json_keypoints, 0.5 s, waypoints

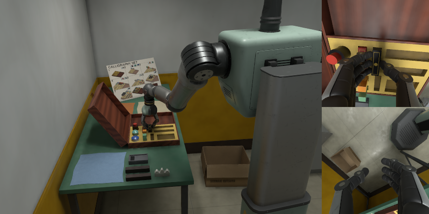R 470 -247 157, 0 0 -100, -77 64 0, 30, tips 0 -25 145, 23 23 147, 0 23 146, -23 23 146. L 659 332 59, 1 5 -100, -16 -99 -5, 15, tips 0 18 145, 23 -15 147, 0 -15 146, -23 -14 147. Base. Camera -769 545 858, 89 -18 -42, -22 -98 -4
{"right": {"points": [470.5, -247.2, 277.4, 489.4, -262.9, 157.3, 450.9, -230.5, 157.5], "thumb": [0.0, -24.9, 145.0], "index": [23.0, 22.7, 146.7], "middle": [0.0, 23.1, 146.5], "ring": [-23.0, 22.7, 146.5]}, "left": {"points": [658.4, 326.0, 178.3, 656.2, 314.6, 57.6, 661.9, 349.3, 59.4], "thumb": [0.0, 18.3, 144.9], "index": [23.0, -14.6, 146.8], "middle": [0.0, -14.7, 146.2], "ring": [-23.0, -14.1, 147.0]}, "base": [0.0, 0.0, 0.000]}

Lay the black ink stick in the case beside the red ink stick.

{"right": {"points": [470.3, -247.2, 277.4, 489.3, -262.9, 157.3, 450.9, -230.6, 157.5], "thumb": [0.0, -24.7, 145.0], "index": [23.0, 23.2, 146.2], "middle": [0.0, 23.0, 146.5], "ring": [-23.0, 22.0, 145.7]}, "left": {"points": [658.8, 326.3, 175.8, 657.8, 322.2, 55.5, 661.1, 342.4, 56.5], "thumb": [0.0, 11.3, 142.4], "index": [23.0, -11.1, 145.8], "middle": [0.0, -11.7, 145.2], "ring": [-23.0, -10.1, 146.0]}}
